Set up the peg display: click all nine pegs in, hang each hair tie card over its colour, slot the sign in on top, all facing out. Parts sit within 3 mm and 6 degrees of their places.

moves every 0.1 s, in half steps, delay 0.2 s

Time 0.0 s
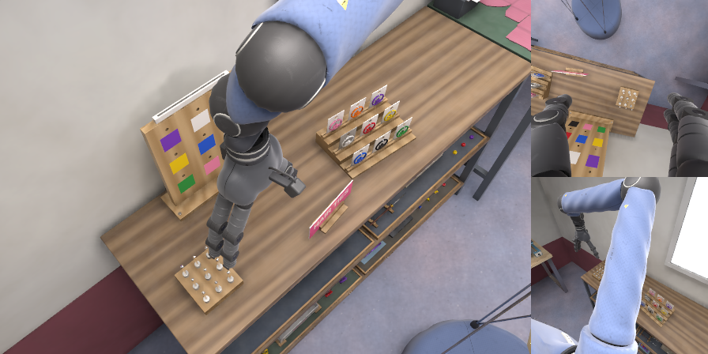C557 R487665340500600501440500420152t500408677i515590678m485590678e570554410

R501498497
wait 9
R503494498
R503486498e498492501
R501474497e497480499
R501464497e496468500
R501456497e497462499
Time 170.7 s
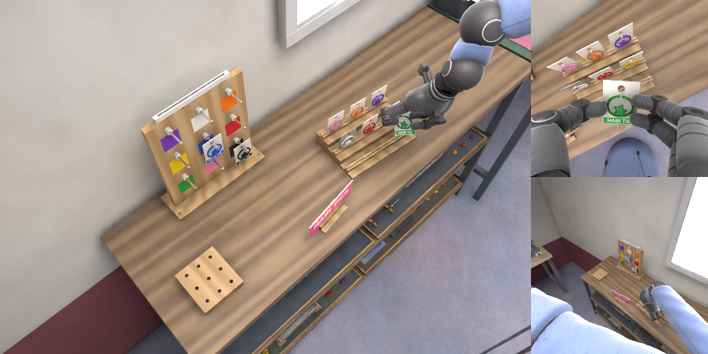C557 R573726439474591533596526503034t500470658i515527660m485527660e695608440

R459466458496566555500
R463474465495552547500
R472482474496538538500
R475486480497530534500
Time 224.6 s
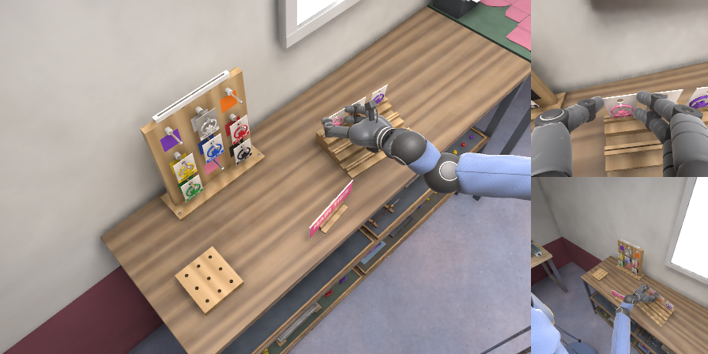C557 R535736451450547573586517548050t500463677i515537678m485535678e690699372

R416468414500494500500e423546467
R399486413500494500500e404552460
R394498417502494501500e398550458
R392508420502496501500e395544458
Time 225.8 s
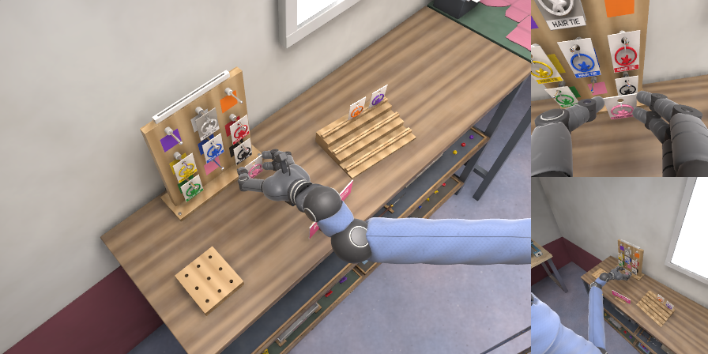C557 R475735408442546567580517557050t500463677i515537678m485534678e632719349

R468506493
R487502498
R497498498
hold
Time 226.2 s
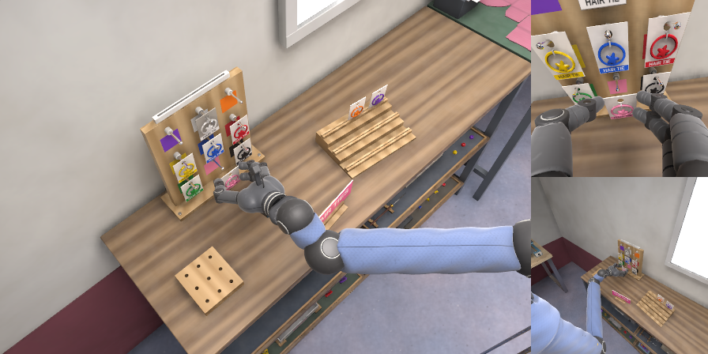C557 R464738405442546567580517558050t500463677i515537678m485534678e625719347

hold
hold
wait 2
R496496502
R493496507498500499500
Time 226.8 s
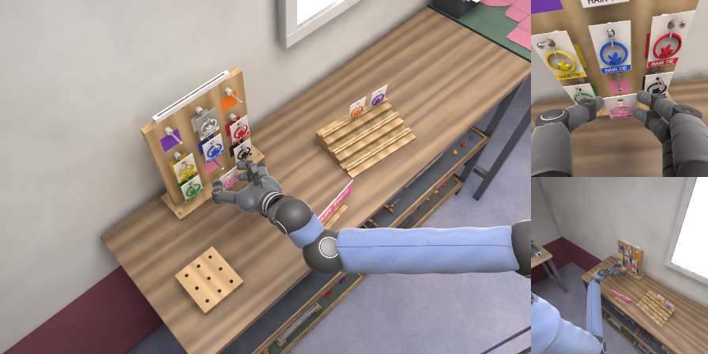C557 R464738405442547566580517558050t500463677i515537678m485534678e625719348

R489496512
R487498513
R486496514e486496514
R486496514e487494515
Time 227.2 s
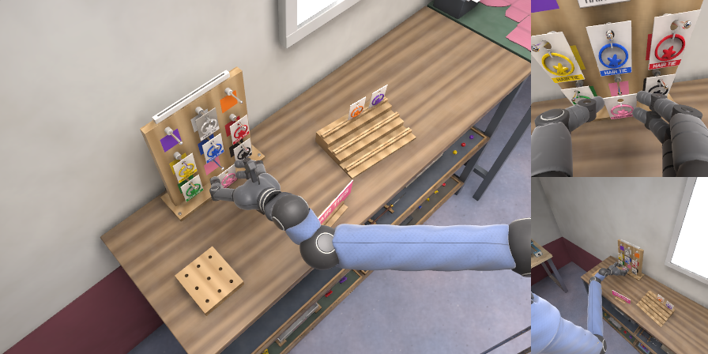C557 R462738408442547566580517558050t500463677i515537678m485534678e623719348

R484496516e486494514
R484498516
R484496516
R487498513
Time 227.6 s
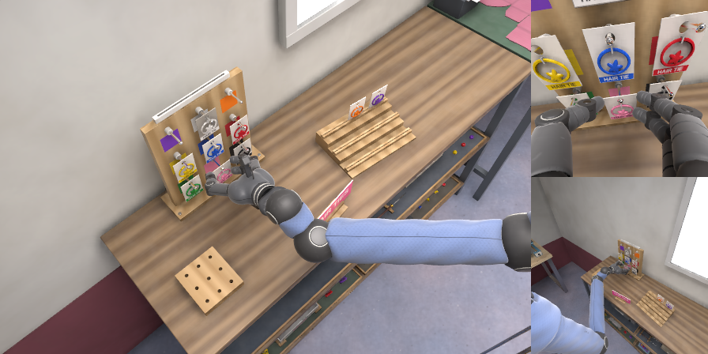C557 R459738411442547566580517558050t500463677i515537678m485534678e620718351

R491498506
R496500502
hold
hold
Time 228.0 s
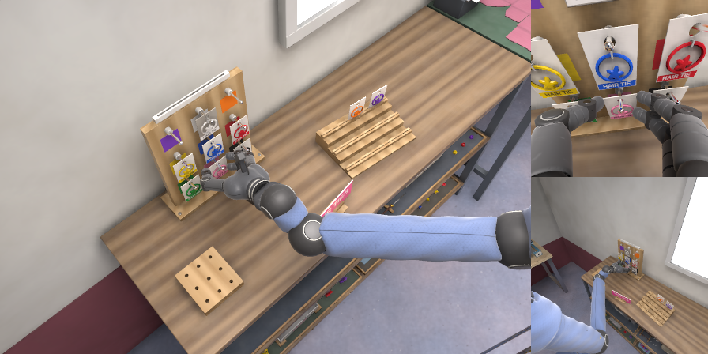C557 R456739414442547566580517558050t500463677i515537678m485534678e618717352

hold
R501498496
hold
R499496494
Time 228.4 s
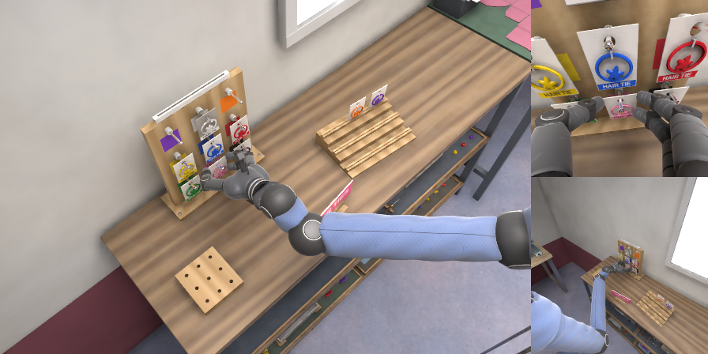C557 R456739414442547566580517558050t500463677i515537678m485534678e618717352

hold
Ri500495500m500499500
hold
Ri500497500
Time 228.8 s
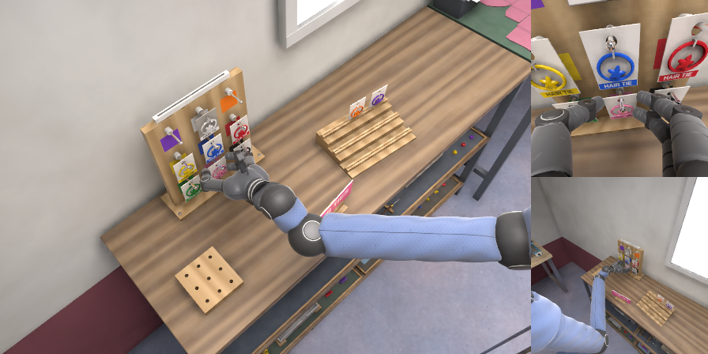C557 R456739413442547566580517558050t500463677i515537678m485534678e618717351

Rt500501500i500499500m500501500
Rt500499500i500501500
Rt500498500i500503499m500503500
Rt500497500m500503500
Rt500498500
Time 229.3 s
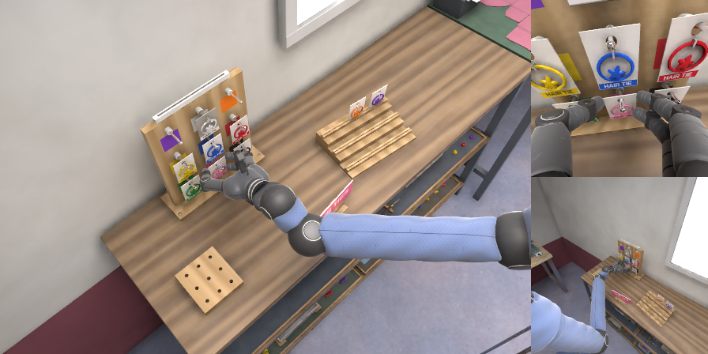C557 R456739413442547566580517558051t500462677i515538679m485534678e618717351

R502498497i500499500m500503500
R511496488i500499500
R521494476e517504497
R543488464e534506492
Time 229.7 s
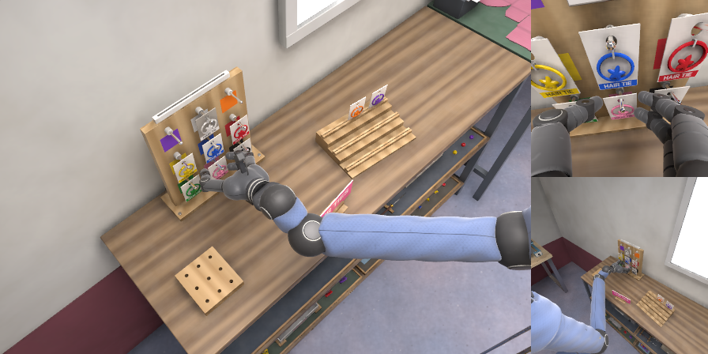C557 R457739413442547566580517558055t500460677i515539678m485537678e618718351

R565482461502502501500e552508487
R592480482502506501500e574504494
R610480512e591500508
R617482538500506500500e601492522
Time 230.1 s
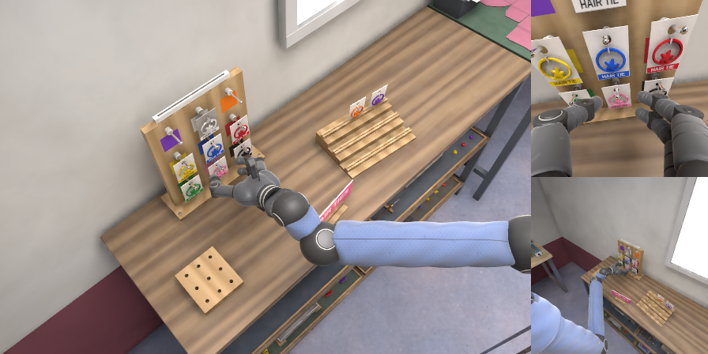C557 R467736407442547567580517557056t500460677i515539678m485538678e630719349

R617484552500506500500e604486531
R613486557502506501500e604480536
R612488559502506501500e608474537
R611488558e609466539
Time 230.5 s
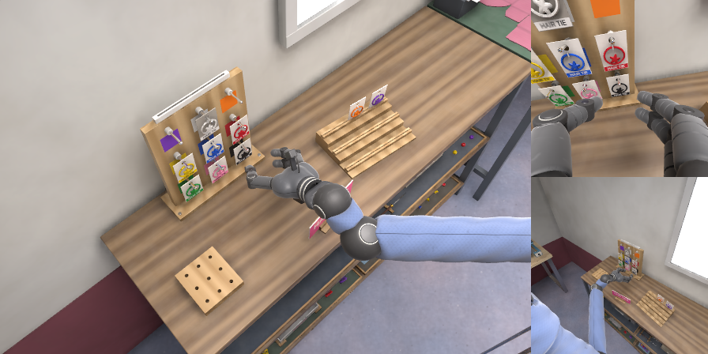C557 R492733415445547569582518554056t500460677i515539678m485538678e652716355

R611488560501504498500e612460542
R611490560501504498500e611454543
R608490561500504500500e612444544
R608492561502504501500e612436544
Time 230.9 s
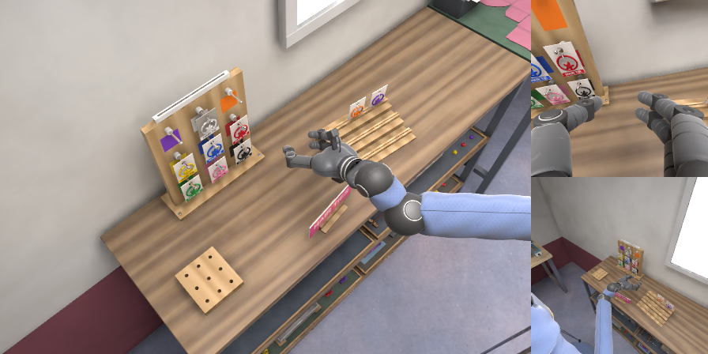C557 R515732428447547570584517552056t500460677i515539678m485538678e675708363

R610494562502504501500e612428544
R607494560e608424544
R601496558500502500500e597422541
R585498550500502500500e578430535
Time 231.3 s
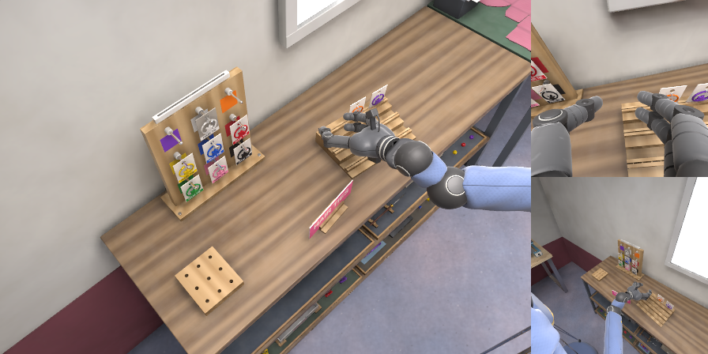C557 R539731442449546572585518549056t500460677i515539678m485538678e699694372

R566498542500502500500e559440527
R541500528e535460519
R522502517501502498500e520476513
R509502508
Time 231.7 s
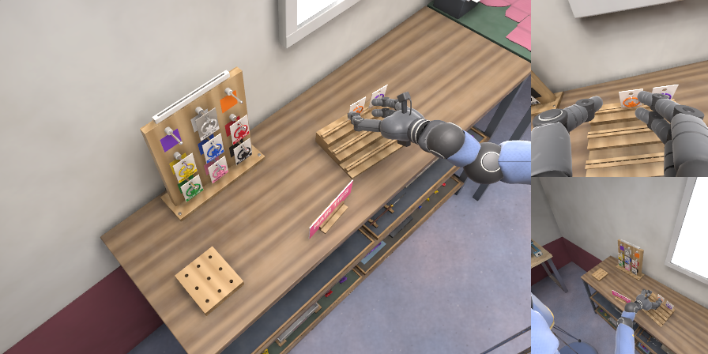C557 R555731453450547573586518548056t500460677i515539678m485538678e712682378

hold
hold
R501496496
hold
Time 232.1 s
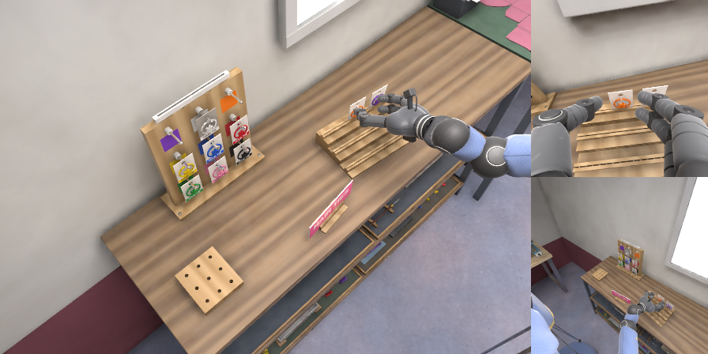C557 R557732455450547573586517548056t500460677i515539678m485538678e712681378

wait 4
R497510505t500498500i500501500m500502500
R491522513
R483530522
R477530530
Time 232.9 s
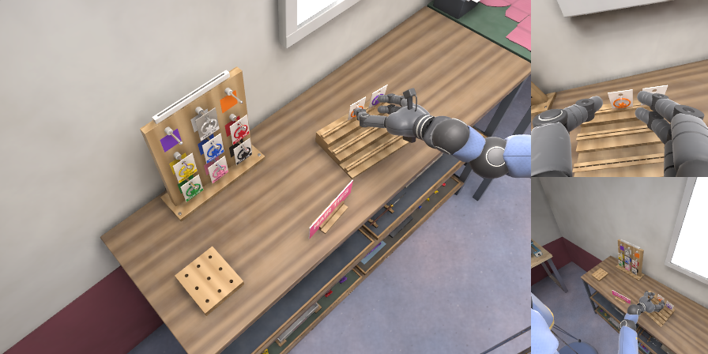C557 R556733455450547573586517547057t500459677i515539678m485539678e711683378

R477522530e476508515
R482512524e482504517
R490504515
R494500506
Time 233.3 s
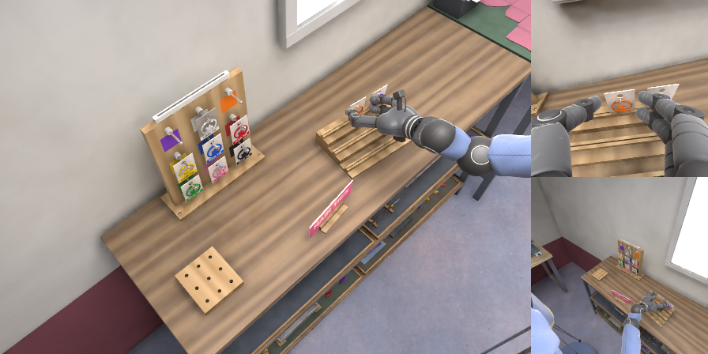C557 R552739462450546573586517547059t500459677i515540678m485540678e705685380

hold
hold
hold
Rt500505500i500495500m500495500
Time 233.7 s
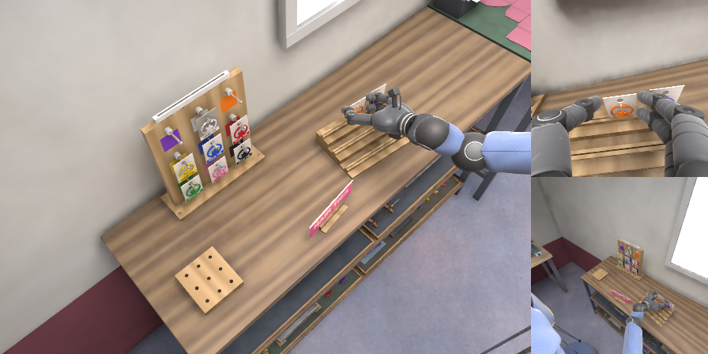C557 R551740464450547573586517547059t500459677i515540678m485540678e704686380

hold
hold
Rm500499500
Rt500502500
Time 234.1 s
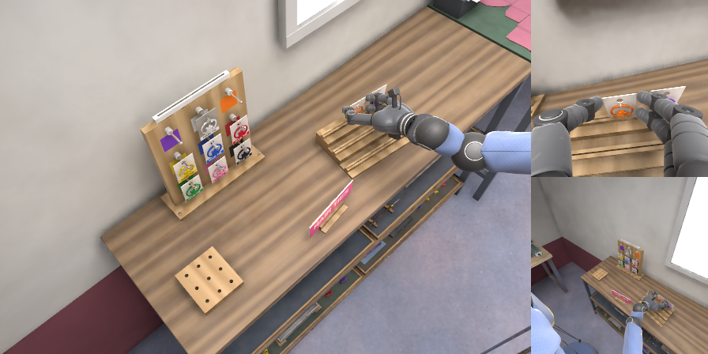C557 R551740464450547573586517548052t500462677i515537678m485536678e704686380

Rt500504499i500497499m500499500
hold
Ri500496499
Rm500499500
R501488498
R501474496
R494454484e508488510
R480432462500498500500e503490509
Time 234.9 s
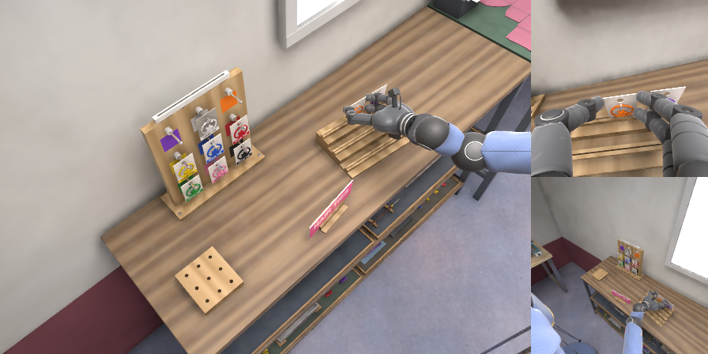C557 R551739464450547573586517547050t500463676i515537678m485534678e705685381

R457420442500496500500e488506504
R434418426500494500500e463528497
R415424421500494500500e439546490
R406428422502494501500e417554487
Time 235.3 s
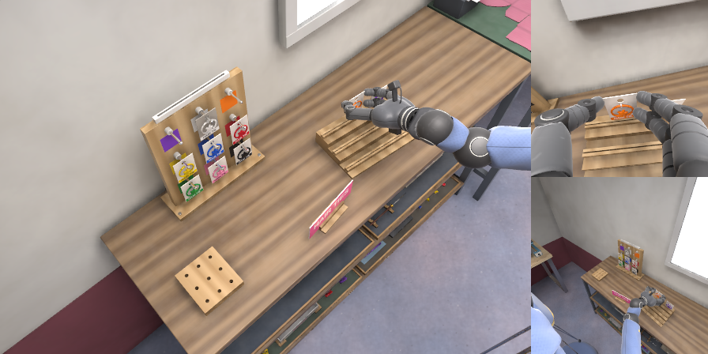C557 R545725455449547572585517549050t500463676i515537678m485534678e701687381

R397434424502494501500e399560482
R394438429500494500500e385562481
R392440432500496500500e372558479
R389442432502496501500e360552478
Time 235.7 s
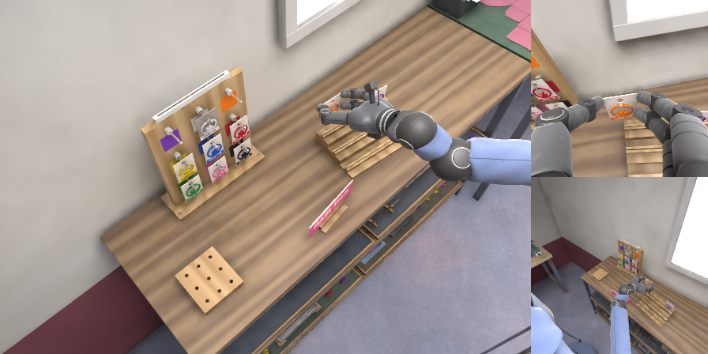C557 R524711439446547570583517553050t500463676i515537678m485534678e680701377

R385444435502496501500e351546477
R386448440500496500500e349536478
R394454450500496500500e360524483
R406460461500496500500e379514486
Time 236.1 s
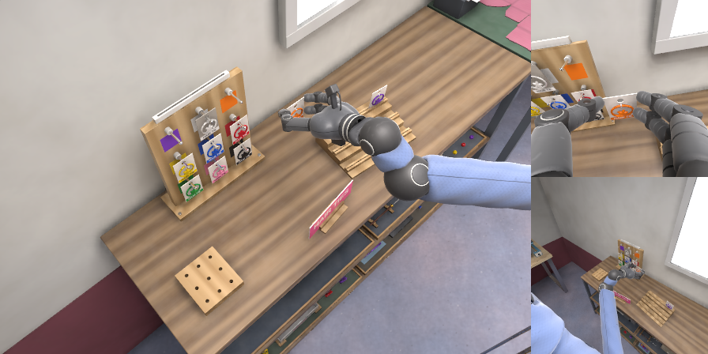C557 R501700426443547568581518556050t500463676i515537678m485534678e648711372

R429472474e412504491
R453480488
R476490493
R491494496
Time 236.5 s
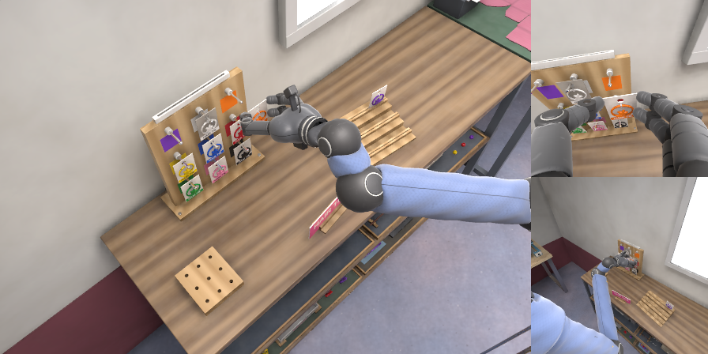C557 R482693419442547566580518558050t500463676i515537678m485534678e628712369

hold
hold
hold
hold
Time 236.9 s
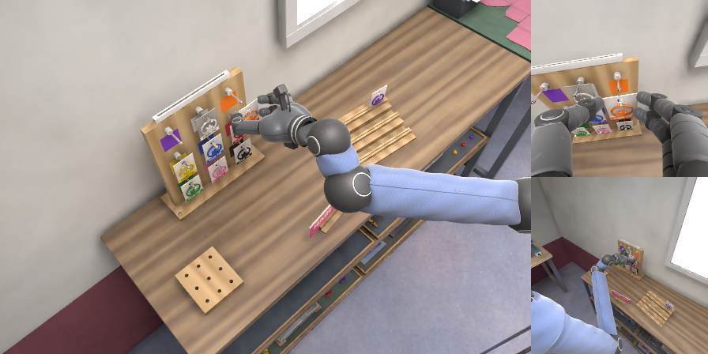C557 R480693419441547566580518558050t500463676i515537678m485534678e626712369

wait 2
R496498502
R490498508
R488496511
R488496511
R487496513
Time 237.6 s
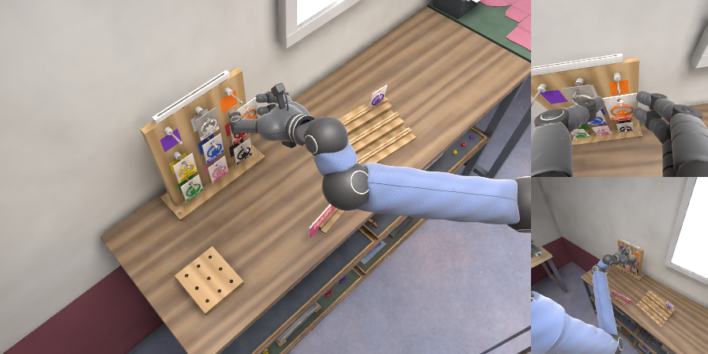C557 R478693421442547566580518558050t500463676i515537678m485534678e625712370

R484496513
R483494515e489494512
R483494515e491494513
R486496514
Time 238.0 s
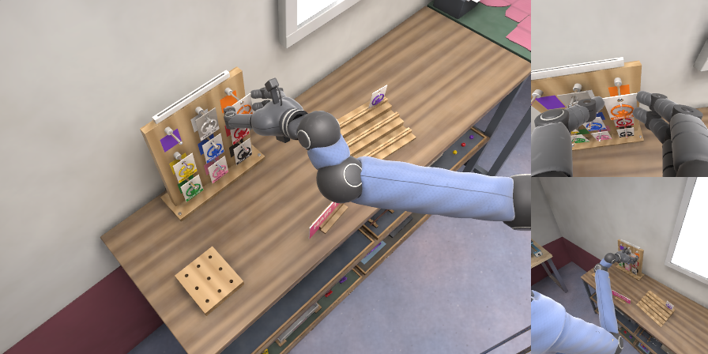C557 R475693425442547566580518558050t500463676i515537678m485534678e623711371

R488500511
R491498506
hold
R499496497
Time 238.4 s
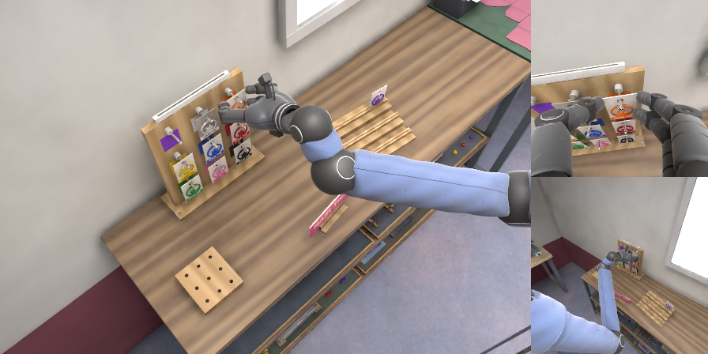C557 R472693428442547566580518558050t500463676i515537678m485534678e622711372

hold
R499498497
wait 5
Rt500501500i500498500
Rt500500501i500499500
Rt500498500i500502500m500502500
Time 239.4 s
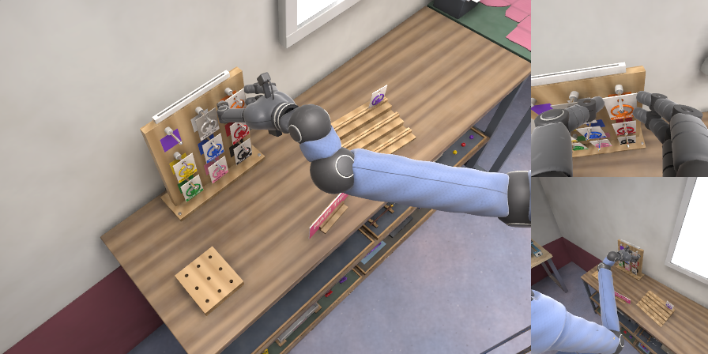C557 R472693428442547566580518558050t500463676i515537678m485534678e622711372

Rt500498500i500502500m500503500
Ri500502500
Ri500501500m500503500
R504496491t500499500i500499500
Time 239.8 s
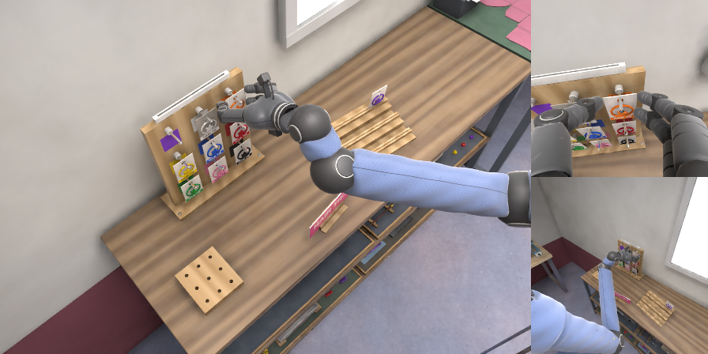C557 R472693428442547566580518558054t500461677i515539678m485537678e622711372

R513494480i500499500
R535494466e520502499
R560496454500502500500e537504496
R585510463500504500500e566506491
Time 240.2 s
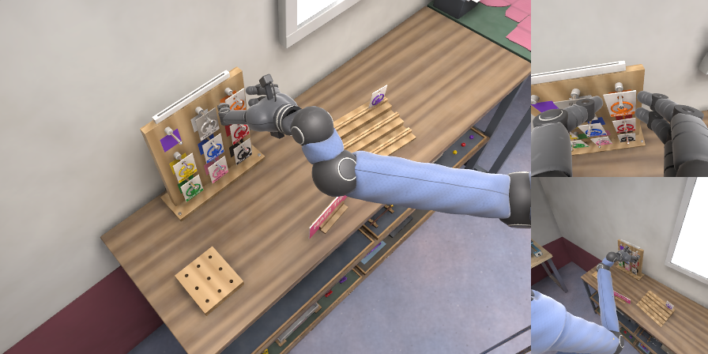C557 R475693425441547566580518558056t500460677i515538678m485538678e624711371

R608524490501506498500e603502497
R619538517501506498500e636490509
R618544536500506500500e651476522
R616546547500506500500e656462530
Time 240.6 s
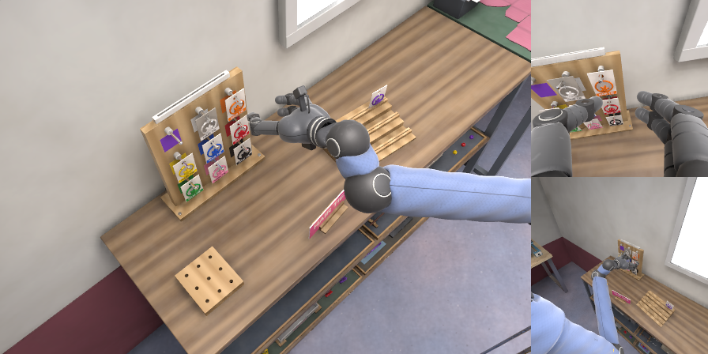C557 R496698422444547568581517555056t500460677i515538678m485538678e644711371

R612544552e655448535
R610544552500504500500e651438537
R608544554500504500500e646428538
R608542554500504500500e637418537
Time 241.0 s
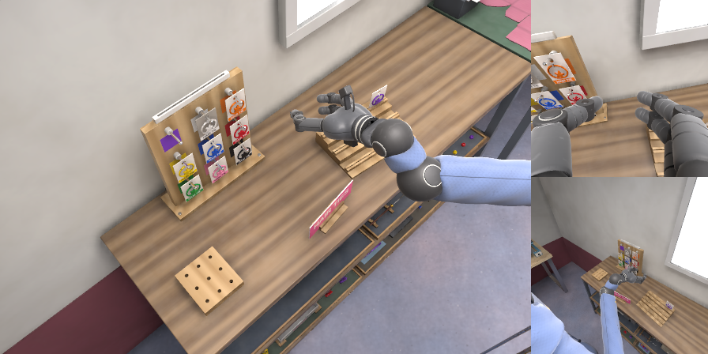C557 R520708434446547570584518552056t500460677i515538678m485538678e676702377

R611542558502504501500e631410535
R611542558e621404535
R608542558500502500500e609404532
R607542560500504500500e595406530
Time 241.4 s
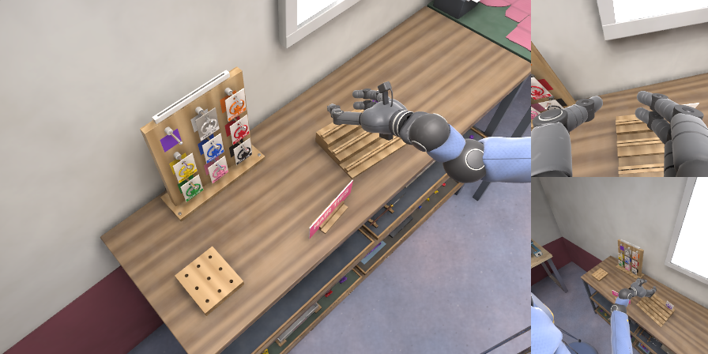C557 R543718446448546572585518550056t500460677i515538678m485538678e703685384

R603542558e580410528
R592538553501504498500e565420522
R576532544
R553526536
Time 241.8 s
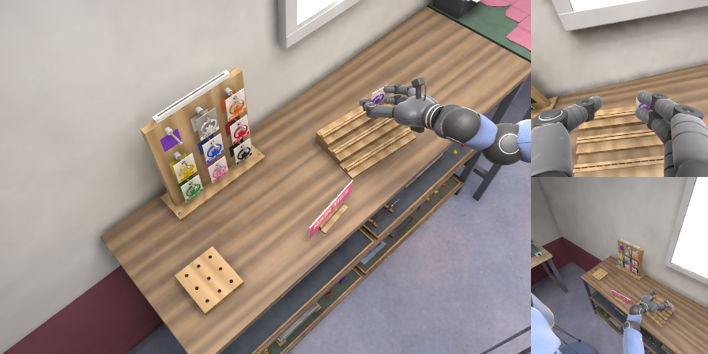C557 R565727459450546573586518548056t500460677i515538678m485538678e720667389

R532518524
R515510513
R505502503
hold
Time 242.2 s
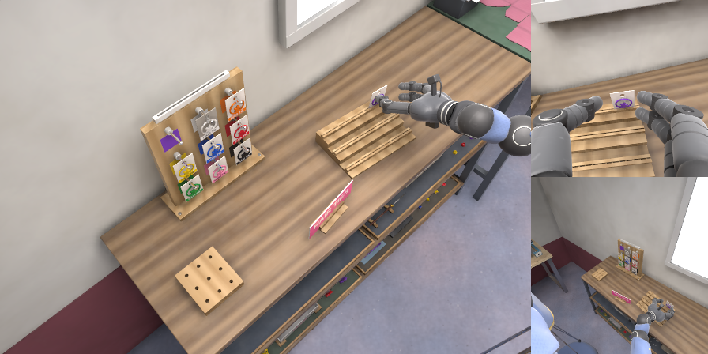C557 R573732465450546573586517547056t500460677i515538678m485538678e724661390

hold
hold
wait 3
R495508504t500498500i500502500m500502500
R489522512
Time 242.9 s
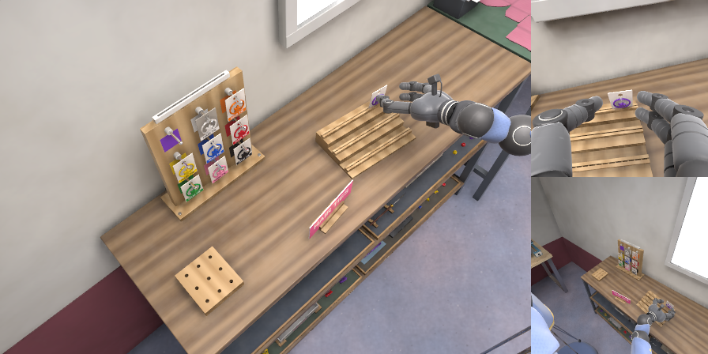C557 R573732466451546573586517547056t500460677i515538678m485538678e724661390

R483532522498500499500e478518507
R481530528e475516512
R480520530e477514513
R483512522
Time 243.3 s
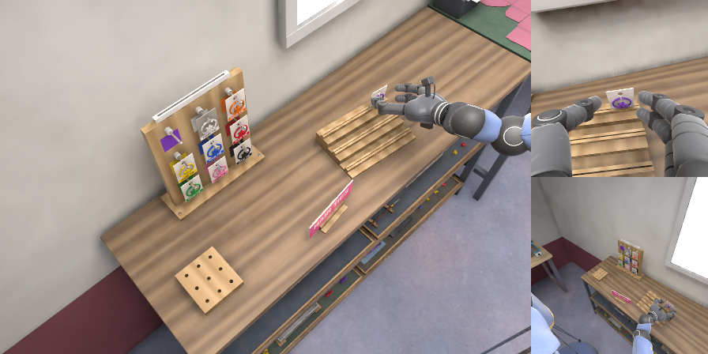C557 R570738470451547573587517547059t500459677i515540678m485540678e719666391

R488504514
R494498506
hold
R501496498
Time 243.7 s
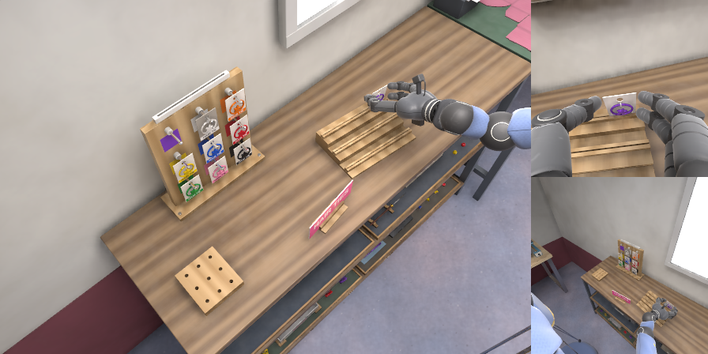C557 R567740474451547573587517547059t500459677i515540678m485540678e716668392

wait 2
Rt500504500i500496500m500496500
Rt500505500i500495500m500495500
Rt500505500i500495500
Ri500498500m500499500
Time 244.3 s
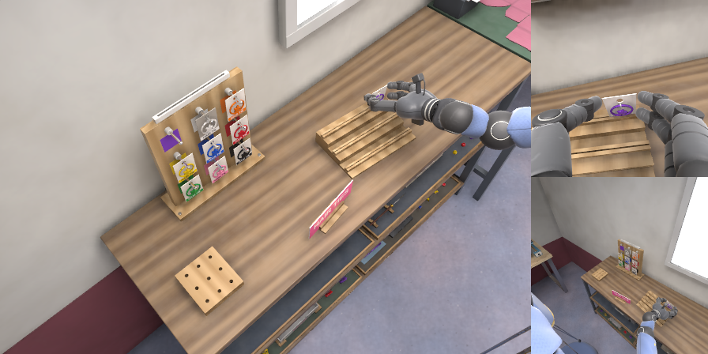C557 R567740475451547573586517547054t500461677i515537678m485537678e716668392

Rt500503499m500499500
Rt500504499i500496499m500498500
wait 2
R499482497
R498464492
R487442472e509480511
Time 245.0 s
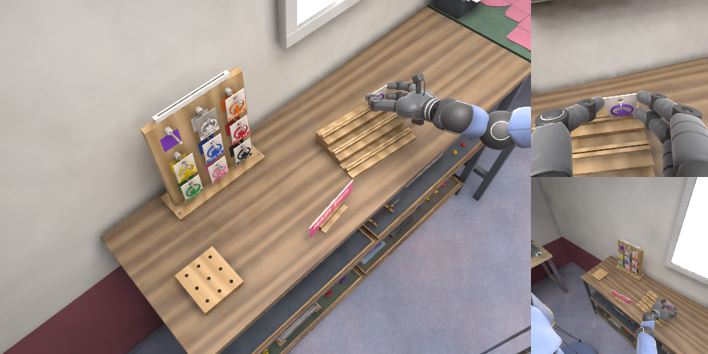C557 R567740475451547573587517547050t500463677i515537678m485534678e717667392

R471430449500498500500e503488509
R443430428502496501500e484516499
R420438415502496501500e461548486
R405446412500496500500e441572477
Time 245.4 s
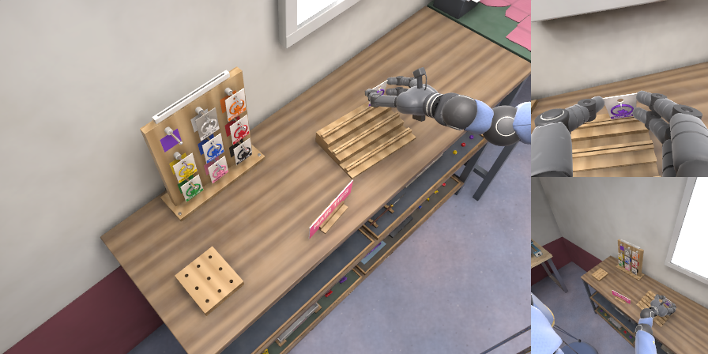C557 R563728468450547573586517548050t500463677i515537678m485534678e716667393

R399452413500496500500e425584471
R397458414502496501500e411588467
R394460414502496501500e399588464
R393462416502496501500e388588458
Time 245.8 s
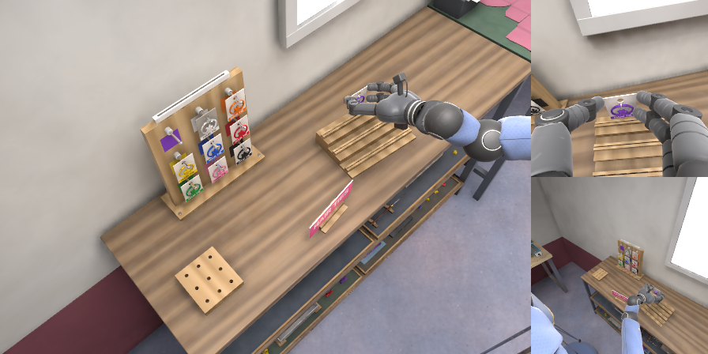C557 R543718450448547571585517550050t500463677i515537678m485534678e700685386

R392464417500496500500e376584455
R392466420e367578451
R389466421502498501500e356570449
R388468422502498501500e353560447
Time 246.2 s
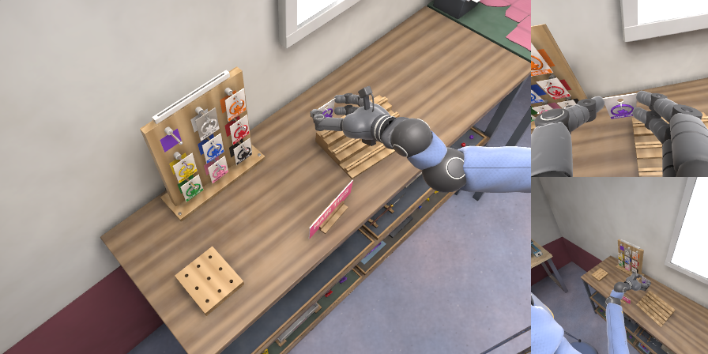C557 R520710432446547569583518553050t500463677i515537678m485534678e673703376

R387466421500496500500e348550443
R387466424e349538442
R387468424501498498500e349528442
R386468426e352516444
